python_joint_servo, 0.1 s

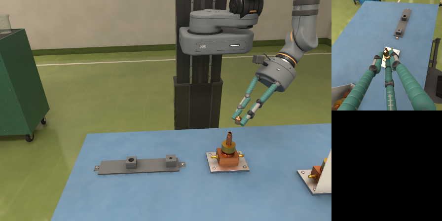R joints -66 51 49 123 -110 53 -56, 527 36 150, 36 -64 -68, -58 -73 37, 22. Torso joints 887. Base. Camera 1146 -201 554, -86 1 -50, 4 100 -3
arm.servo_j([-1.155, 0.893, 0.851, 2.140, -1.923, 0.921, -0.979])
arm.gripper.move(0.022)
torso.move(0.887)
base.move(0.000, 0.000, 0.000)

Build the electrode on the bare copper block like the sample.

arm.servo_j([-1.119, 0.911, 0.886, 2.117, -1.991, 0.929, -0.967])
arm.gripper.move(0.013)
